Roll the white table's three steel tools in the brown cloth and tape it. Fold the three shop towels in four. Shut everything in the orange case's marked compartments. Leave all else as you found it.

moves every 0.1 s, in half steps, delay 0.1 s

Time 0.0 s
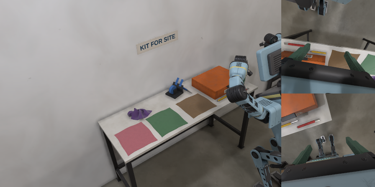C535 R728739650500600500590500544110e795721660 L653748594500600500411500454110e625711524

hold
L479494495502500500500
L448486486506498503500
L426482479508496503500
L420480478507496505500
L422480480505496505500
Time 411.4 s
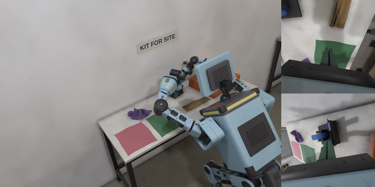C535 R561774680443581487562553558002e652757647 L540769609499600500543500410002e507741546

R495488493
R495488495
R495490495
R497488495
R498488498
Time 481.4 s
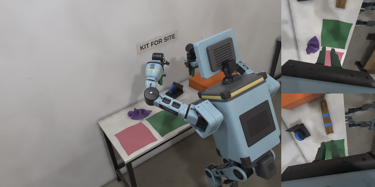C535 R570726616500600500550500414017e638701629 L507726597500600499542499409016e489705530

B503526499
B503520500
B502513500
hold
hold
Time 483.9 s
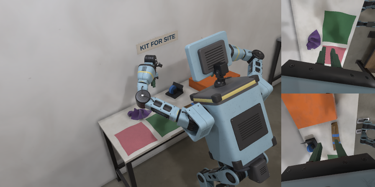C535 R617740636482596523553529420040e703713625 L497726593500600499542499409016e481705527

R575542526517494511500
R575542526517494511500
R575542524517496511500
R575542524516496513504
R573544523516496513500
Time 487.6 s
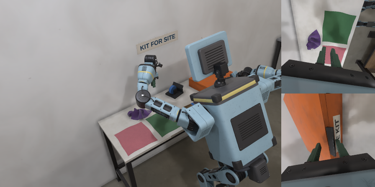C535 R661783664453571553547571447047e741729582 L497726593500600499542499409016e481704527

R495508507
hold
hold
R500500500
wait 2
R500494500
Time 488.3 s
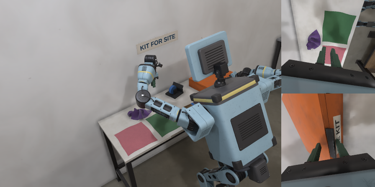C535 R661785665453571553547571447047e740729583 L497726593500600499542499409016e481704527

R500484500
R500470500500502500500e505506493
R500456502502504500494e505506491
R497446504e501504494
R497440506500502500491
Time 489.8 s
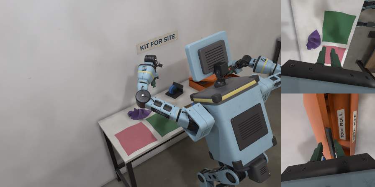C535 R659757668457571556543571444035e738729587 L497726593500600499542499409016e481704527

R482440524500504500496
R482442526500504500493
R480444527500504500500
R479446529500502500496
R477446531
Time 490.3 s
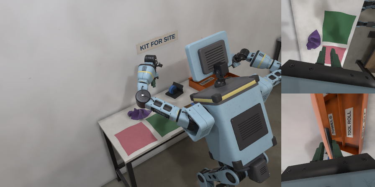C535 R654742675459571557541571443023e733725597 L497726593500600499542499409016e481704527

R477448533
R474450535
R474452537
R472454538
R470456540e462474539
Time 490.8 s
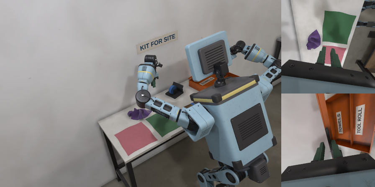C535 R648729684458571557541571443023e724721609 L497726593500600499542499409016e481704527

R469458542
R469460544
R469466544
R467468545
R466470547
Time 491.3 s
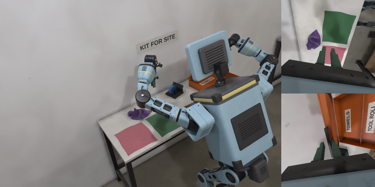C535 R641719694459571557541571443023e714716617 L497726593500600499542499409016e481704527

R466472547e451476529
R466474549e447474528
R467478545e447478526
R479486529e470488514
hold
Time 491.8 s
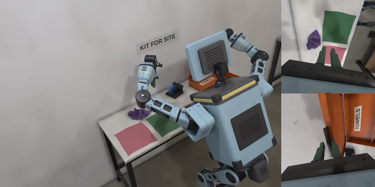C535 R632712706459571557541571442023e700709625 L497726593500600499542499409016e481704527

hold
hold
R500500502500502500497
R497500506
R493498509
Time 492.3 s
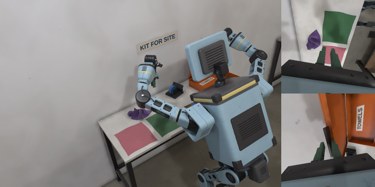C535 R631711708459571558541571442020e699709626 L497726593500600499542499409016e481704527

R493498509
R493500509
R493500509
R492498511
R492498511
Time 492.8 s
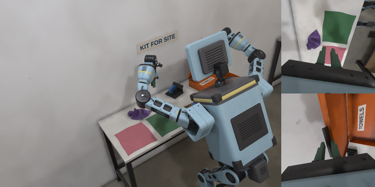C535 R629711710459571558541571442020e696708627 L497726593500600499542499409016e481704527

R495498509
R495498509
R492498511
R492498511
R493500509
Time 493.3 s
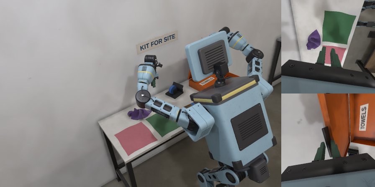C535 R627710713459571558541571442020e692707628 L497726593500600499542499409016e481704527

R493500509
R492500511
R492500511
R492502511
R492502511
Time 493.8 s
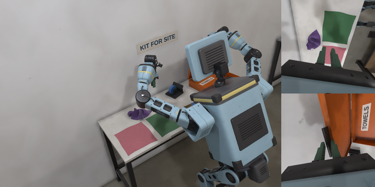C535 R625709715459571558541571442020e689706629 L497726593500600499542499409016e481704527

R492502511
R492502511
R492502511
R492502511
R492502511
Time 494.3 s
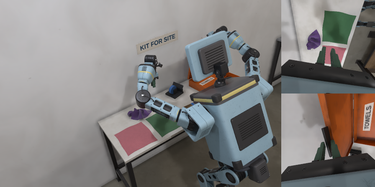C535 R624709717459571558541571442019e686706630 L497726593500600499542499409016e481704527

R492504511
R492504511
R492504511
R492504513
R492504513
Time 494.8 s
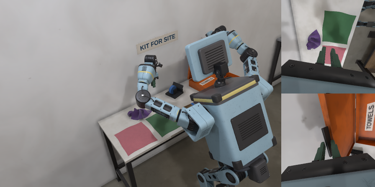C535 R622709720459570558541571443019e682705631 L497726593500600499542499409016e481704527

R492504511
R492504511502500502500
R492504511
R492506511
R492506513
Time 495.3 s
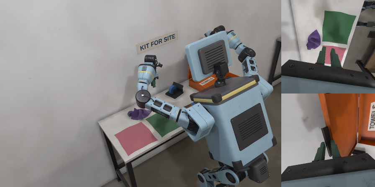C535 R620708722458569559540572443019e679704632 L497726593500600499542499409016e481704527

R492506513
R502504498
hold
hold
hold
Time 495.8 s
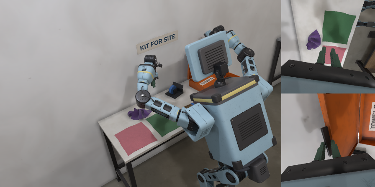C535 R619708723458569559540572443020e678704632 L497726593500600499542499409016e481704527

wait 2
R500504502
R497504506
R495504509
R494504511
R494502511500500500500
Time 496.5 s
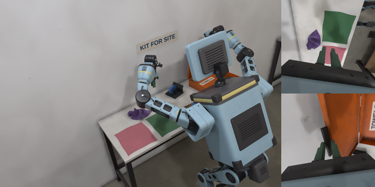C535 R619708724458569559540572443020e677704632 L497726593500600499542499409016e481704527

R494502511
R494502513502500500500
R494502513
R494502511502500500497
R494502511
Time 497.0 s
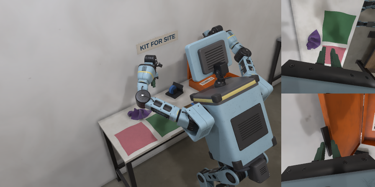C535 R617708727458569559540572444020e673703633 L497726593500600499542499409016e481704527

R494504511
R494504511
R494504511
R494504513
R492504513502498502500
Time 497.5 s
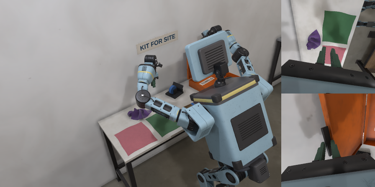C535 R615708729458569559540573444019e668703633 L497726593500600499542499409016e481704527

R494504513
R494504511
R494504511502500500497
R494504513
R494506513
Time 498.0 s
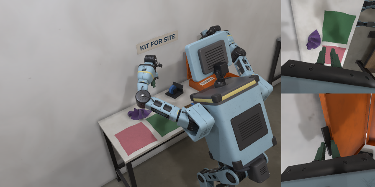C535 R613708732457567560539574445018e663702633 L497726593500600499542499409016e481704527

R494506513
R494506511
R497506506502500500500
R500504502
hold
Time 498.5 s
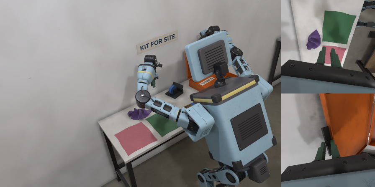C535 R612708734457566561539575446016e657701632 L497726593500600499542499409016e481704527

R502504502
hold
hold
R502504500
hold
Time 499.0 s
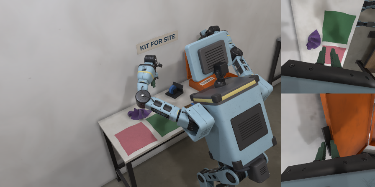C535 R612708734457566561539575446016e657701632 L497726593500600499542499409016e481704527

hold
R502502498498500500503
R503498496498500500505
R505494497
R505494495
R505492495
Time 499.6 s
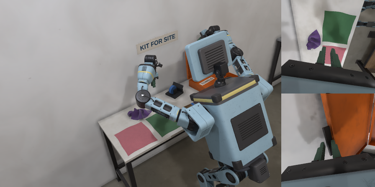C535 R612707733457567560539574445021e658700632 L497726593500600499542499409016e481704527

R507486491500500500505
R514472478
R523460467
R518468474
R506488489500498500500
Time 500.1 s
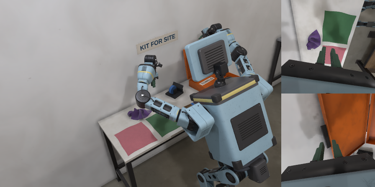C535 R616701728457567561539574446026e667699632 L497726593500600499542499409016e481704527

hold
hold
hold
hold
R523526481493500495500
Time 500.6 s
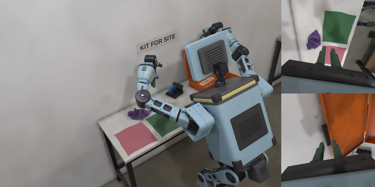C535 R616700728457567560539574446026e667699632 L497726593500600499542499409016e481704527

R544554462487500490500
R558566452483500489500
R556566452481500489500
R554564450482500487500
R552564449482500487500
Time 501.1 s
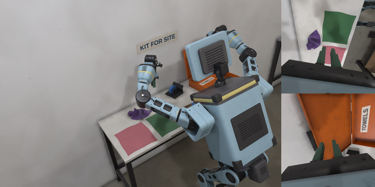C535 R627712719462576553544565438026e683705631 L497726593500600499542499409016e481704527

R554564452483498489500
R554564454483498489500
R554564454481500489500
R554564454482500487500
R553562456482500487500
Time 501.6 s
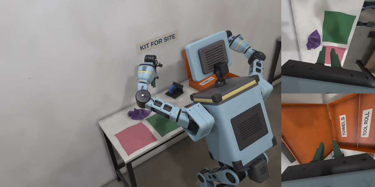C535 R643731705472588539551548429026e701714626 L497726593500600499542499409016e481704527

R553562458481500489500
R555562460481500489500
R555564460484500487500
R553562460484500487500
R552562461481500489500
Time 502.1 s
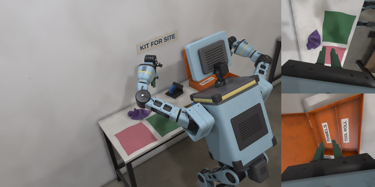C535 R656746695481595526555533423026e709718621 L497726593500600499542499409016e481704527

R554562462481500489500
R554562462483500489500
R550560463483500489500e525508482
R546560467483500489500
R541560472487500490500
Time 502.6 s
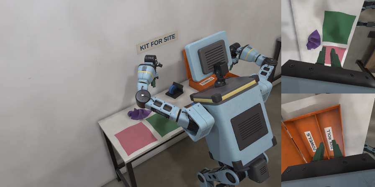C535 R670763685491599511557514419026e717723616 L497726593500600499542499409016e481704527

R536564475487500490500
R529556480489500492500
R522548485491500495500
R516534490
R509522495498500498500
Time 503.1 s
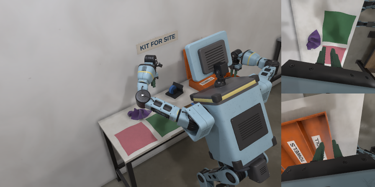C535 R679779678499600500558500419026e721726613 L497726593500600499542499409016e481704527

hold
R500502500
hold
hold
R500524498
R503550496
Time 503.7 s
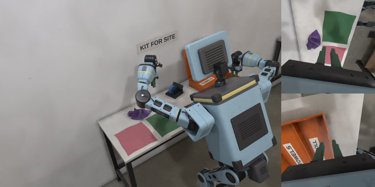C535 R680781678500600500558500419026e721726613 L497726593500600499542499409016e481704527

R505562497498500500500
R503554496
R500534498
hold
hold
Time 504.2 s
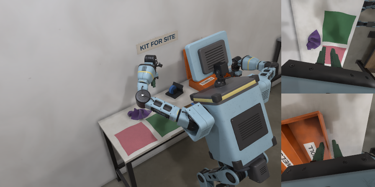C535 R681794677500600499558499419026e721729613 L497726593500600499542499409016e481704527

R500500500500500500474
hold
hold
hold
hold
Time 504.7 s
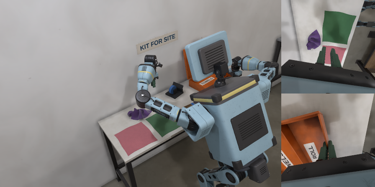C535 R681794677500600499558500419004e721729613 L497726593500600499542499409016e481704527

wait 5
R501500496
R503500492
R506500489498502500500
R509500483
R509500479
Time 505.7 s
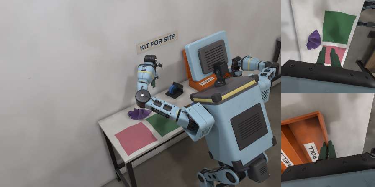C535 R681794677500600500557500418004e722729612 L497726593500600499542499409016e481704527

R511500479498504500500
R513500480
R515500482
R515500482498502498500
R515500480498504498500
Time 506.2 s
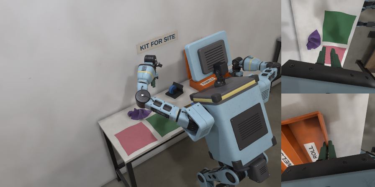C535 R682794674499600500556500417004e723729610 L497726593500600499542499409016e481704527

R517500480
R517500482
R517500482498504500500
R517500482
R519500481498504498500
